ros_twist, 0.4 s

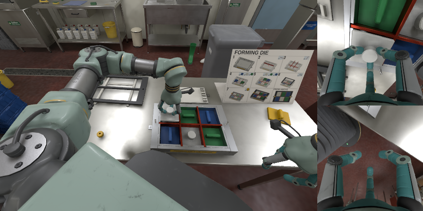R 373 -217 170, 0 0 -100, 47 -88 0, 48, tips 0 -32 146, 28 16 147, -28 16 147. L 461 194 83, 1 0 -100, -30 -95 0, 34, tips 0 24 145, 22 -13 145, -21 -12 146. Base. Head 31 50. Camera 93 39 591, 55 33 -77, 51 -86 0

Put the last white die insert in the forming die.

right_twist: {linear: {x: 0.000, y: 0.000, z: 0.000}, angular: {x: 0.00, y: 0.00, z: 0.00}}
right_gripper: {position: 0.048}
right_thumb: {thumb_x: 0.000, thumb_y: 0.000, thumb_z: 0.000}
right_index: {index_x: 0.000, index_y: 0.000, index_z: 0.000}
right_middle: {middle_x: 0.000, middle_y: 0.000, middle_z: 0.000}
left_twist: {linear: {x: -0.003, y: 0.000, z: -0.038}, angular: {x: -0.01, y: 0.02, z: 0.00}}
left_gripper: {position: 0.018}
left_thumb: {thumb_x: 0.000, thumb_y: 0.000, thumb_z: 0.000}
left_index: {index_x: 0.000, index_y: 0.000, index_z: 0.000}
left_middle: {middle_x: 0.000, middle_y: 0.000, middle_z: 0.000}
cmd_vel: {linear: {x: 0.000, y: 0.000}, angular: {z: 0.000}}
head: {pan: 0.00, tilt: 0.00}
